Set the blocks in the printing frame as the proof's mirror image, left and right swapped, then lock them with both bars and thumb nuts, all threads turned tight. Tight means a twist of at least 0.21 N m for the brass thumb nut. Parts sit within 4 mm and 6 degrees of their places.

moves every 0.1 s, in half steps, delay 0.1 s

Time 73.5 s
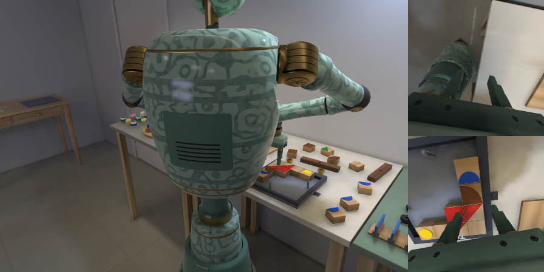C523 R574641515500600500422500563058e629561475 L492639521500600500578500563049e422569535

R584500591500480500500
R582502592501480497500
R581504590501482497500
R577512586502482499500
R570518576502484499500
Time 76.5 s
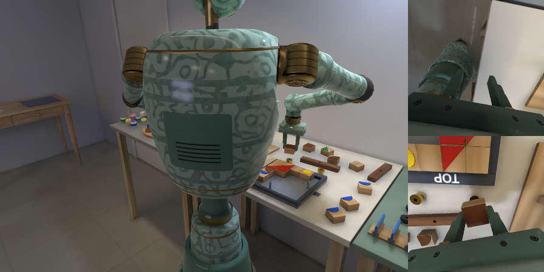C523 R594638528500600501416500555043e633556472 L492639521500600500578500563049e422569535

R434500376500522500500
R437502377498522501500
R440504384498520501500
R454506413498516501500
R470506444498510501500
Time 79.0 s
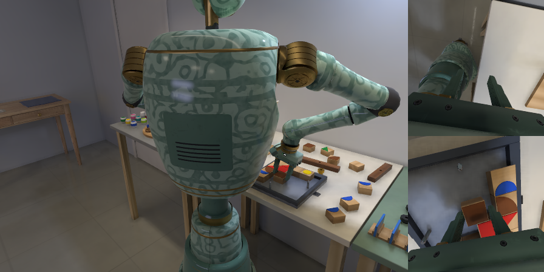C523 R575648492485598516434478572049e637560452 L492639521500600500578500563049e422569535

R483496521
R483498521501500502500
R491500513
R499500503
R503500497
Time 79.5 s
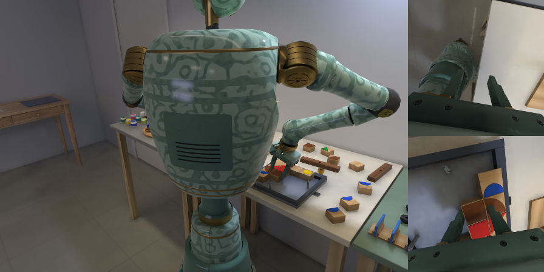C523 R572647496481596520435473571049e637561451 L492639521500600500578500563049e423569535

R507496490499500498500
R507478490489500490500
R507462497481500482509
R515470509486502484500
R531486523496504491500
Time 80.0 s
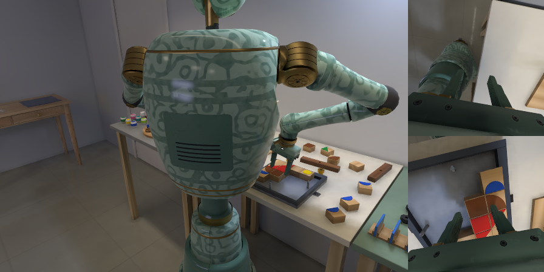C523 R574642495489599512433484573058e637560454 L492639521500600500577500563049e423569535

R559494543498506492500
R586496562502508490500
R596498570502510490500e508472507
R597500572501510488500
R598500574503510488500
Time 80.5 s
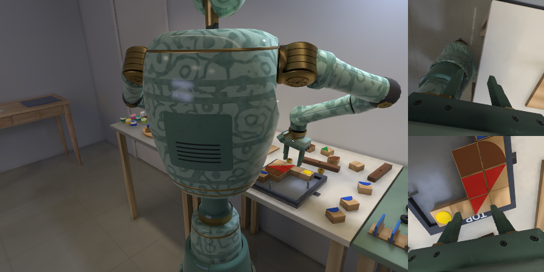C523 R596641512500599513438490578058e638553457 L492639521500600500577500563049e423569535

R597498572503512488500
R597498572503512488500
R598500574501510488500
R597500572501510488500
R594498571503512488500
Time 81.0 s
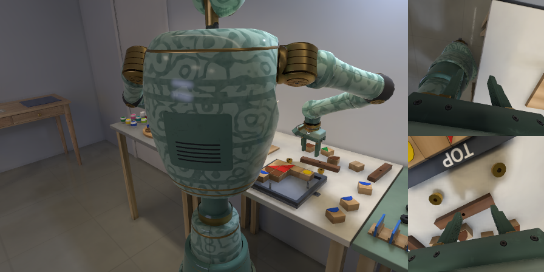C523 R623641532512598513446495584058e637553464 L492639521500600500578500563049e423569535

R594500571503512488500
R594504571501510488500e473510556
R585512565501510488500e466514564
R572518555502508490500
R548520537501506493500
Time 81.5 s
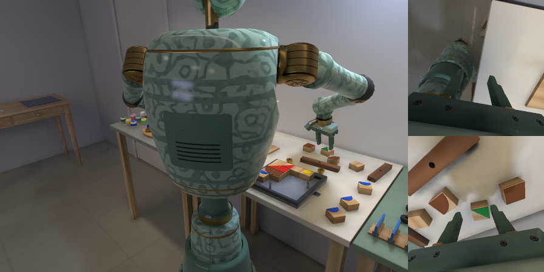C523 R645643549522597513454499589058e631556476 L492639521500600500578500563049e423569535

R527518521
R510510508
R501504502501500497500
R499500498
hold
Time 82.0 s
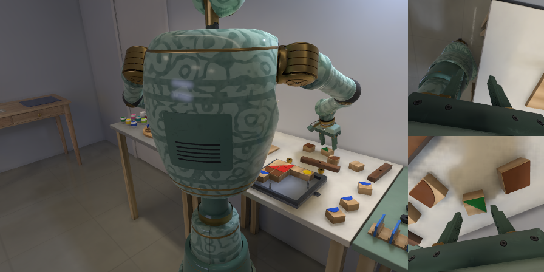C523 R651646553525596513455499590058e625559483 L492639521500600500578500563049e423569535

R500502500
R498518501
R497530499
R497528499
R500518500500500500478
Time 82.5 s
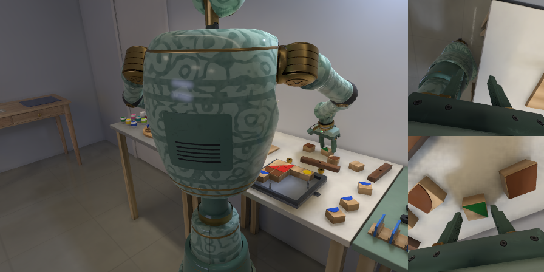C523 R651650553525596513455500589058e622562485 L492639521500600500578500563049e423569535

R500508500
hold
R499502498
hold
R499492498500500500490
R500480500
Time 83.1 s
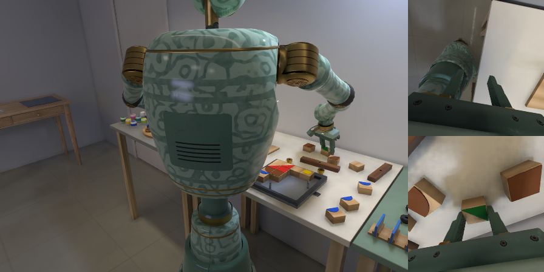C523 R651652553525596513455500589043e621563486 L492639521500600500578500563049e423569535

R501456502
R499440498
R492448493
R483466482498498501500
R465478461500494500500
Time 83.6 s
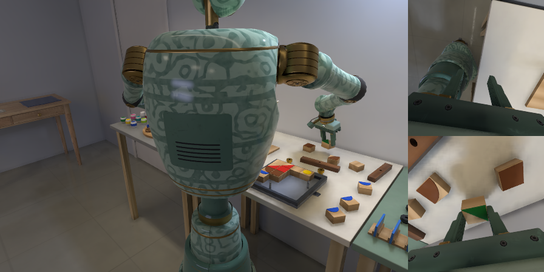C523 R649640552525596513455500589043e629556479 L492639521500600500578500563049e423569535

R445482442500492500500e540474444
R427490423500490500500
R416496413498488501500
R412500408498486501500
R412500408498486501500
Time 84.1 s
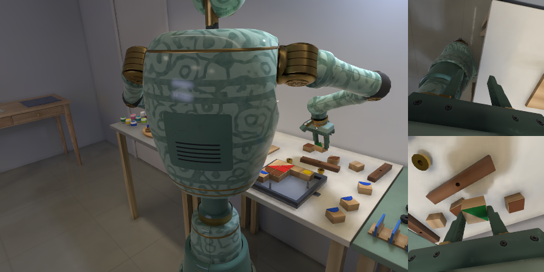C523 R629637531524596516446500584043e638551463 L492639521500600500578500563049e422569535

R409500408498488501500
R409500408500488500500
R409502408500488500500
R409502408498488501500e502506479
R412504408498488501500
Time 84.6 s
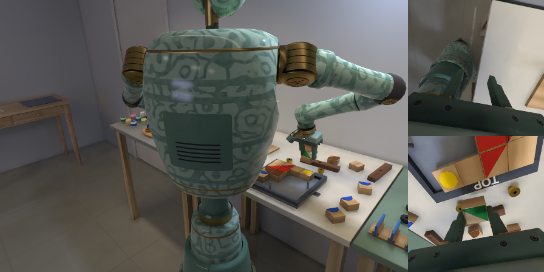C523 R605637506522596518436500577043e640551452 L492639521500600500577500563049e422569535

R417506415498488501500
R437506434500490500500
R458506457501494502500
R479504479
hold
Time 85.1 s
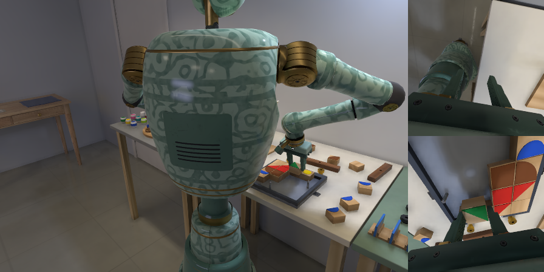C523 R590639491520596520431499572043e638556451 L492639521500600500578500563049e423569535

hold
hold
R503518501
R503536501
R501540502
R500534500
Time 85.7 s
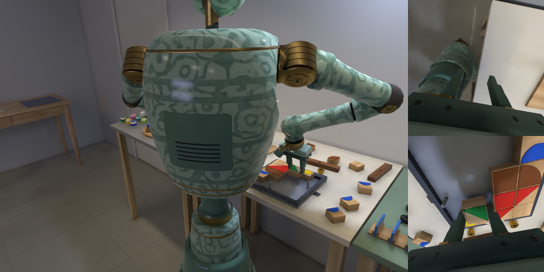C523 R590644491520596519431499573043e637559451 L492639521500600500578500563049e423569535

R503524503
R504514505
R504508505
R503504501500500500510
R503502501499498498506
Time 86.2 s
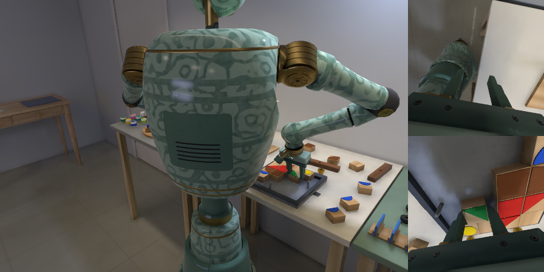C523 R591649492519596519431499573043e636561452 L492639521500600500578500563049e423569535

hold
hold
R499498498503500503500
R503490501520502519500
R503484505535502532500
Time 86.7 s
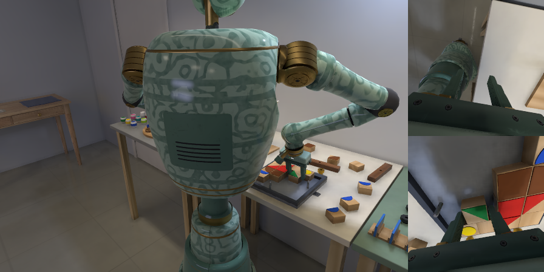C523 R591649492519596520431499572049e636561452 L492639521500600500578500563049e423569535

R495484509530500526500
R485492516516498515500e505488491
R481496522e500502513
R483498521
R490500511
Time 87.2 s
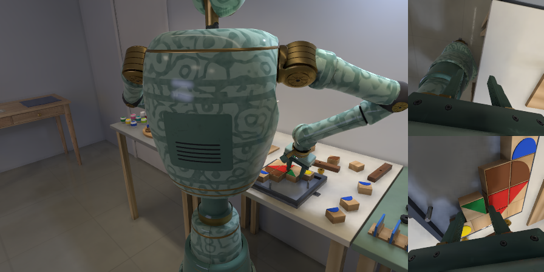C523 R589647496502592538433473569049e639555444 L492639521500600500577500563049e422569535

R499500503
R503498497503500501500
R506496493500500500500
R507478492489500490500
R509462496480500481509
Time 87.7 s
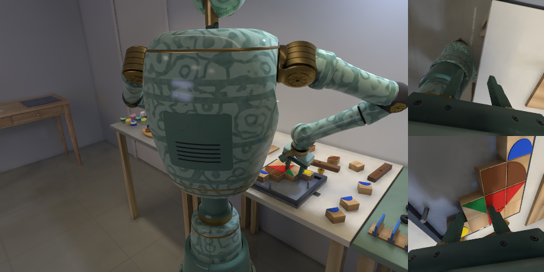C523 R589646496503593537433474570049e639555445 L492639521500600500578500563049e422569535

R518472501483502486500
R536490507489504496500
R571498516492508502500
R599498523489510505500
R613500525487512506500
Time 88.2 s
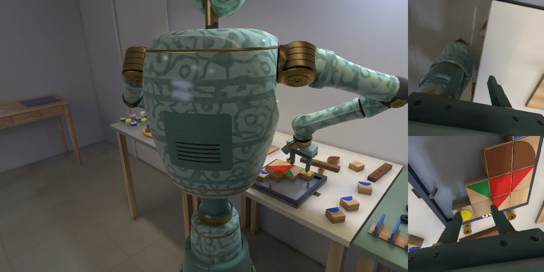C523 R601641498511596524435488575058e642548444 L492639521500600500578500563049e423569535

R614500529487512506500
R616498528487512506500
R616498528487512506500
R615500526487512506500
R611500526489512505500e500498533
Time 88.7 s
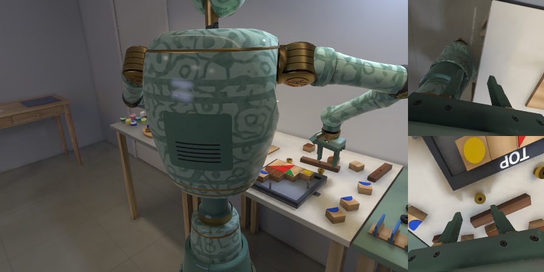C523 R633642506507599512445494583058e643544444 L492639521500600500578500563049e422569535

R608502525490512507500e497506541
R607504526490510507500
R593514521489508505500
R576522518491508504500
R552524512495506503500
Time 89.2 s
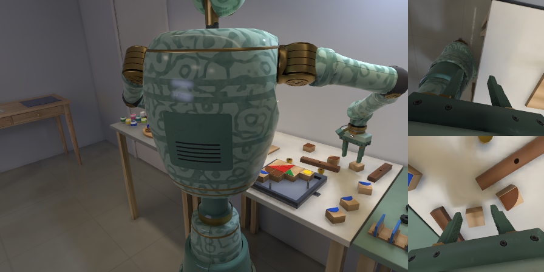C523 R659643513501600503453498588058e641547454 L492639521500600500577500563049e422569535

R528520505
R511510499
hold
hold
hold
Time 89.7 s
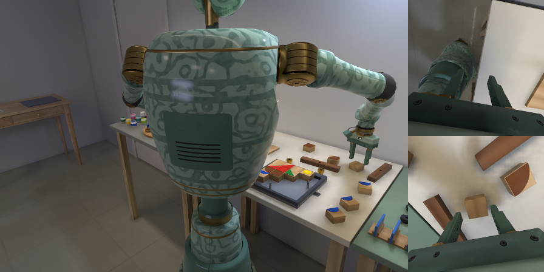C523 R667647514500600500455500589058e638552461 L492639521500600500578500563049e423569535

R497518499498502501500
R496534500498504501500
R496532502
R498520501500502500478
R500508500
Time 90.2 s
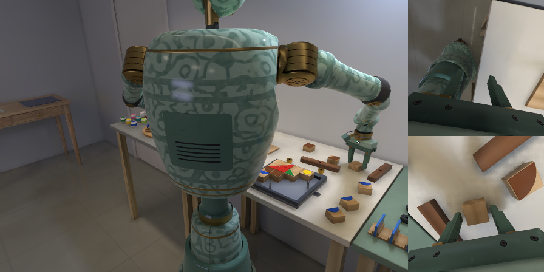C523 R666652515500600499456501590058e636556464 L492639521500600500578500563049e423569535

hold
hold
hold
R499490498
R500478500502500499490
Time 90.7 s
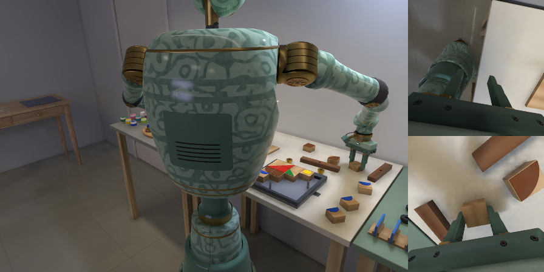C523 R666653515500600499457501590043e635556465 L492639521500600500578500563049e423569535

R502456499
R499438498500498500500
R489448496498492501500
R478468490498484501500
R451478480500464500500
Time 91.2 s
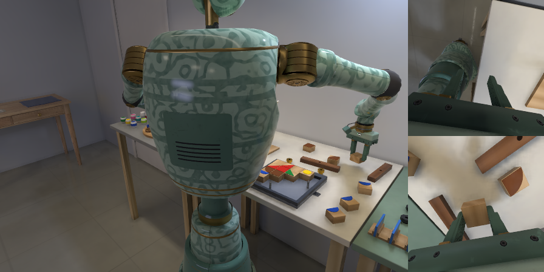C523 R665642514500600500453501588043e639549459 L492639521500600500578500563049e423569535

R426482468500444500500
R406488459501432502500
R396496455499426503500
R392500457498422501500
R391500455498422501500
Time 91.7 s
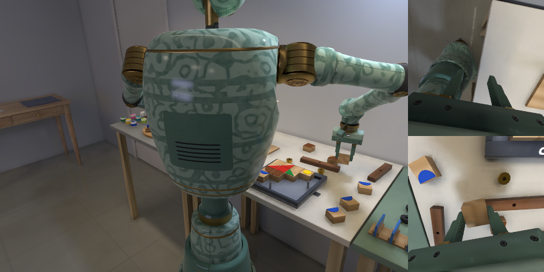C523 R639638503501600500409501542043e643542444 L492639521500600500578500563049e423569535

R391500453499422503500
R393500454499422503500e501496488
R393502454498422501500
R393500454500422500500
R393502454500422500500
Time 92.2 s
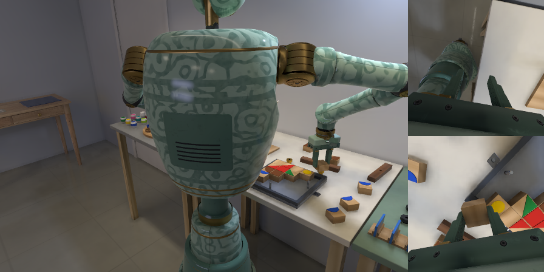C523 R613639492501600500403501476043e643542441 L492639521500600500578500563049e423569535

R399504456498428501500
R423504467499446503500
R453504480501466502500
R477504489500484500500
R492502497500494500500
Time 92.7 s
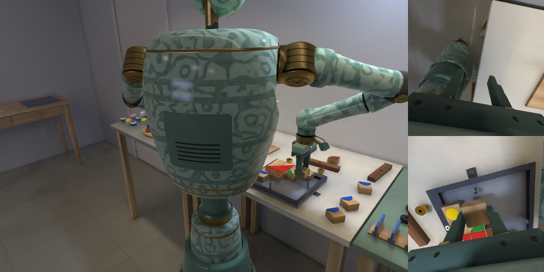C523 R593640483500600501427501432043e642548444 L492639521500600500578500563049e423569535

R500500500
hold
hold
hold
R500516500500502500500
R500534500e494514520
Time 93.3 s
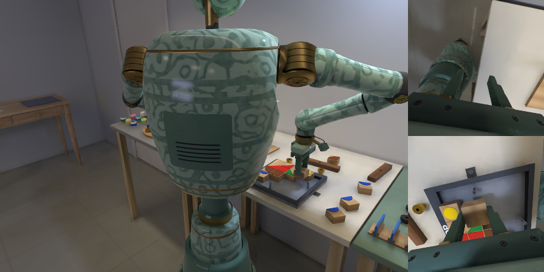C523 R592640483500600500428501431043e641549445 L492639521500600500578500563049e422569535

R500540500
R499534503
R495524503
R494516505
R495508504
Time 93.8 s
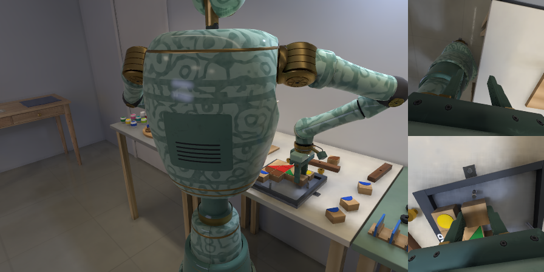C523 R592649484500600500427500431043e640552449 L492639521500600500578500563049e423569535

R498504501500502500510
R498500501500500500506
R500498500503500497500
R502490499518500481500
R502482499532500465500
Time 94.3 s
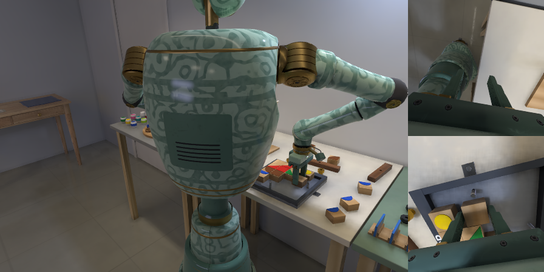C523 R592650484502600501427502432049e639554450 L492639521500600500577500563049e423569535

R506482508529500471500
R512490517516500486500
R517498518
R519500518
R511498510
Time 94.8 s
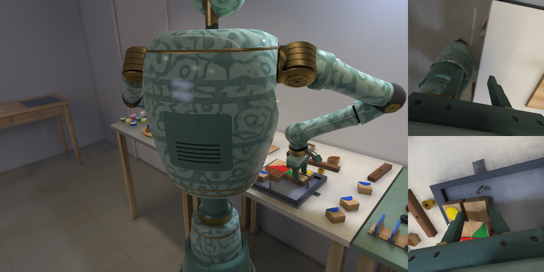C523 R594647487520596519430527435049e638557449 L492639521500600500578500563049e423569535

hold
R497500499
R495498494500500500500
R494480492491500509500
R497462497482498517509
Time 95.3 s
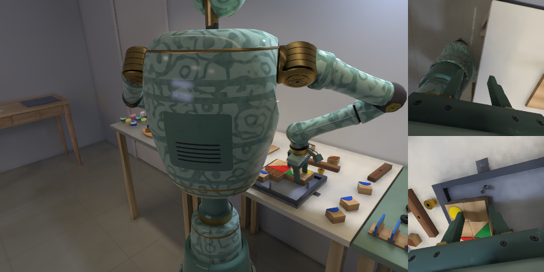C523 R594647487519597517429526434049e639555448 L492639521500600500578500563049e423569535

R505468515483490515500
R517486536489480505500
R533496571493464499500
R545498598491450495500
R553498610489442494500
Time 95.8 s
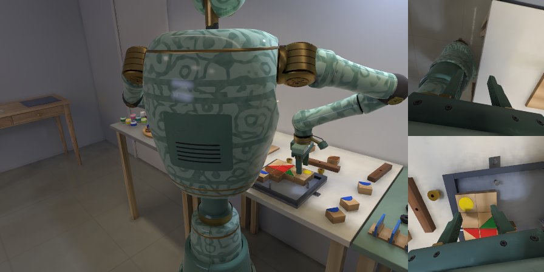C523 R599641498510599508444512418058e640550454 L492639521500600500577500563049e423569535

R555498615490438492500e486494570
R555498615491438491500
R555500615492438488500
R555500615494438487500
R555500615496438486500
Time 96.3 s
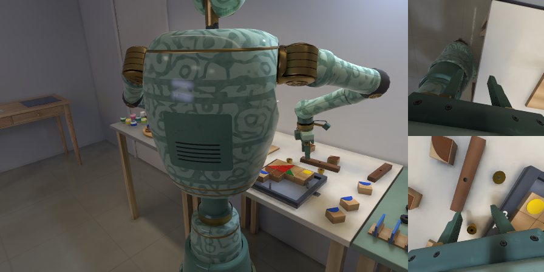C523 R613641527514599505492507401058e636550469 L492639521500600500578500563049e423569535

R554500614499438487500
R554504612499440487500
R549514603500444487500
R543520588501452488500
R529522559502466490500
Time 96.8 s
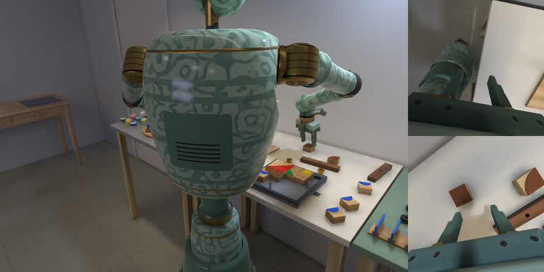C523 R629643560520597513550501414058e621556491 L492639521500600500578500563049e423569535

R517520532502480495500
R508512512503490497500
hold
hold
hold
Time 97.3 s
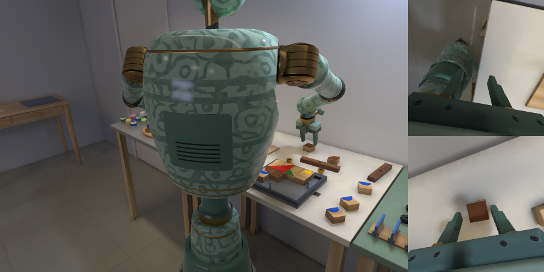C523 R632646567522596517562500421058e616559494 L492639521500600500578500563049e423569535

hold
R501518497500502500500
R500534496
R500532496497502499500
R499518498499500498478
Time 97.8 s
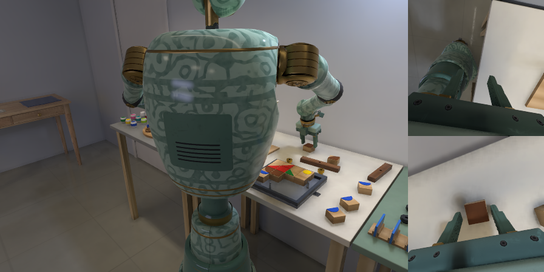C523 R632651567522596517561500421058e612562495 L492639521500600500577500563049e422569535

R499508498500500500500
hold
hold
R500498500
R500490500
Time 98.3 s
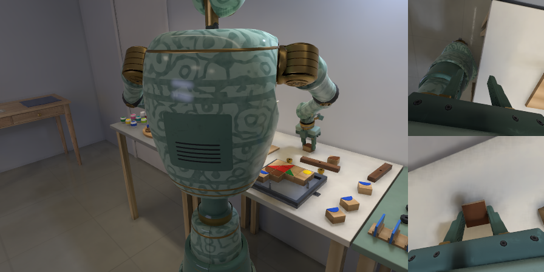C523 R632652567522596517561500420043e612563495 L492639521500600500578500563049e422569535

R500478500500500500490
R500456500e529466491
R499440498
R496448491
R488468479
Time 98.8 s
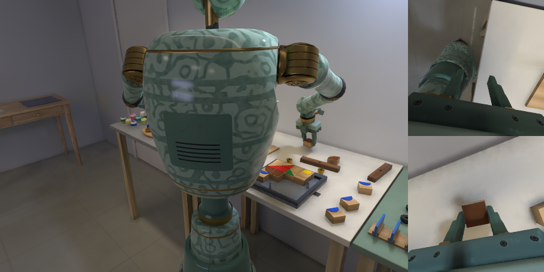C523 R632644567522596517561500420043e617557493 L492639521500600500578500563049e422569535

R475478459500498500500
R462482436
R450488415500496500500
R442494401
R437498397498496501500
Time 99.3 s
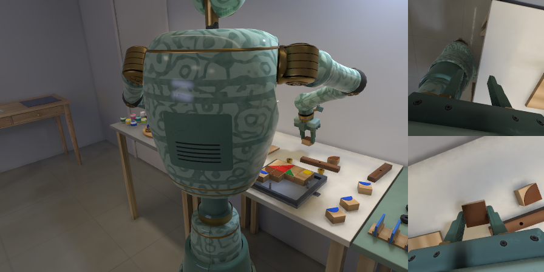C523 R624638553522596517562500422043e629551482 L492639521500600500578500563049e422569535

R436500393498496501500e528490450
R436502393500496500500e523492454
R436502393500496500500
R433500392498496501500
R433500392498496501500
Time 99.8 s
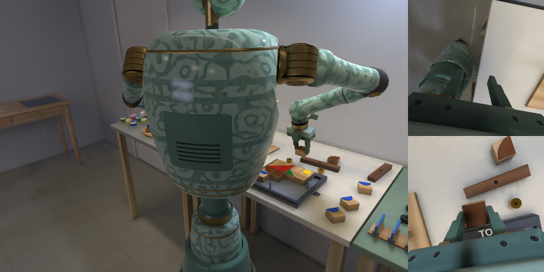C523 R607638524522596519565500424043e637549468 L492639521500600500578500563049e423569535

R435502391498496501500
R436502393500496500500
R436502395500496500500
R440504402500496500500
R452506425
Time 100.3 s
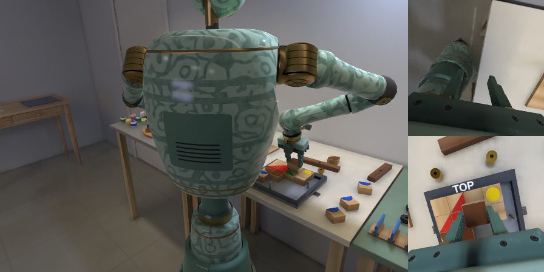C523 R587638492521596519568500427043e637556458 L492639521500600500578500563049e422569535

R469506452
R487504477
R497502493
hold
hold
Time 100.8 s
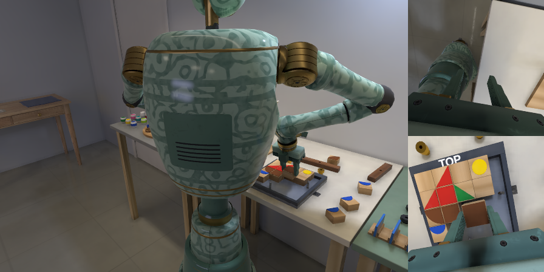C523 R582639483521596519568500427043e636560458 L492639521500600500578500563049e423569535

R501518502
R503538501
R502542499e492512510
R502534499
R503524503
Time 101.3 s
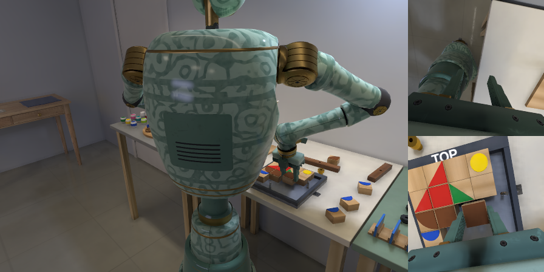C523 R582647483521596519569500427043e634562459 L492639521500600500578500563049e423569535

R504516505
R503508503
R503502501500500500510
R503502501500500500506
R500500500503500503500
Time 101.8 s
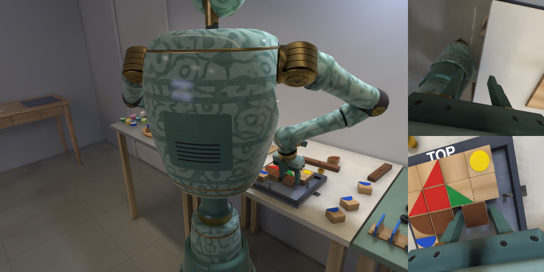C523 R583650484520596519569500427051e634563460 L492639521500600500578500563049e422569535

R501490502519500518500
R502480504535500532500
R495482509530498528500
R487490515516498515500
R481494522505500506500
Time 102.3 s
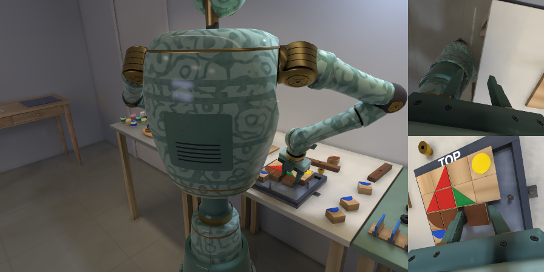C523 R582647486503593537567525430049e638557449 L492639521500600500577500563049e422569535

R483498521
R492500510
hold
R501498497
R506494493499500498500
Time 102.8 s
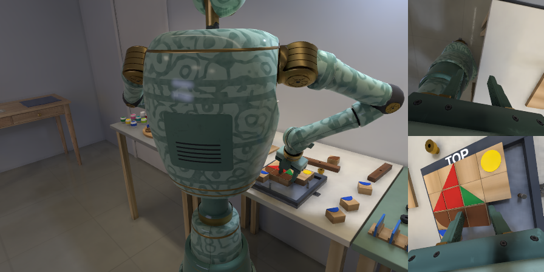C523 R580647488502593538566527430049e638558451 L492639521500600500578500563049e423569535

R506478493491500489500
R505464497481502482509
R516472506483510488500
R533490520489520496500
R559500537491536504500
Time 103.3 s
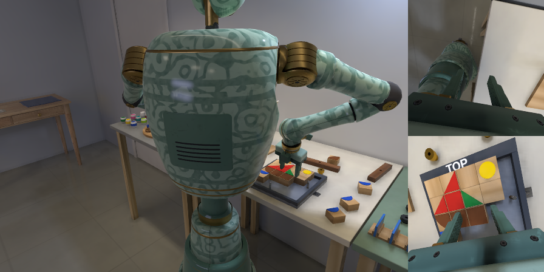C523 R585641490513596526562513423058e638556453 L492639521500600500578500563049e423569535

R583500552490552507500
R594498560490558507500
R597498563491560509500
R597498563492562510500
R596498561493560510500e502480519
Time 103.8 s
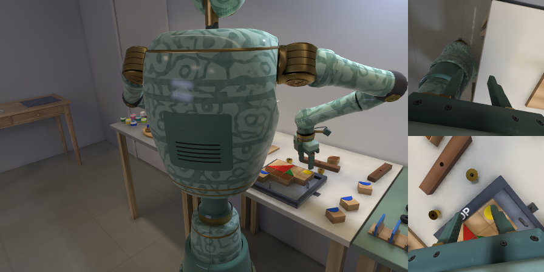C523 R609641506514598510513508401058e641548454 L492639521500600500578500563049e422569535

R596498561494560511500
R595500562495560513500
R593502563497560512500
R593504559499558512500
R583512552501552511500
